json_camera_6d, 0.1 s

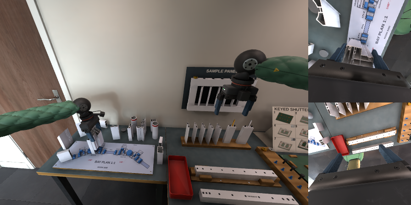R 338 44 496, 0 89 46, 100 3 -6, 110. L -360 202 701, 16 88 44, -7 45 -89, 75. Base. Camera 640, 0 -89 -46
{"right": {"position": [0.338, 0.044, 0.496], "rotation": [0.072, -0.456, 0.887, 0.997, 0.031, -0.064], "gripper": 0.110}, "left": {"position": [-0.360, 0.202, 0.701], "rotation": [0.986, -0.110, -0.129, -0.066, 0.454, -0.889], "gripper": 0.075}, "base": [0.000, 0.000, 0.000]}

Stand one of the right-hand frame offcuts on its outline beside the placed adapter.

{"right": {"position": [0.338, 0.044, 0.496], "rotation": [0.072, -0.455, 0.888, 0.997, 0.031, -0.065], "gripper": 0.110}, "left": {"position": [-0.361, 0.223, 0.711], "rotation": [0.986, -0.109, -0.128, -0.065, 0.456, -0.888], "gripper": 0.066}, "base": [0.000, 0.000, 0.000]}
